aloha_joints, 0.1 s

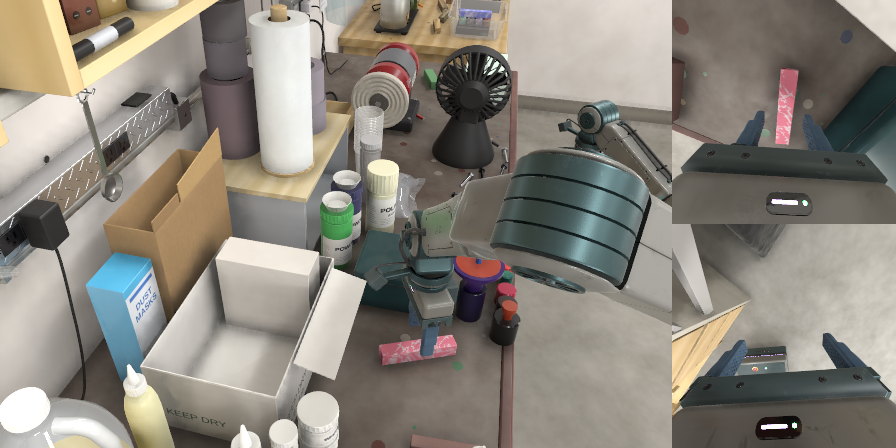R joints 48 0 68 0 -116 0, 725 -239 854, 0 0 -100, 0 -100 0, 110. L joints -28 128 114 113 -50 96, 467 464 955, -1 0 -100, 94 -34 -1, 55. Torso joints 685. Camera 0 899 1656, 69 -40 -61, -50 -86 0
[-0.495, 2.227, 1.996, 1.966, -0.865, 1.674, 0.50, 0.839, 0.000, 1.182, -0.001, -2.019, 0.000, 1.00, 0.685]

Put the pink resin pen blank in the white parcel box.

[-0.574, 2.240, 1.985, 1.940, -0.792, 1.690, 0.50, 0.839, 0.000, 1.182, -0.001, -2.019, 0.000, 1.00, 0.685]
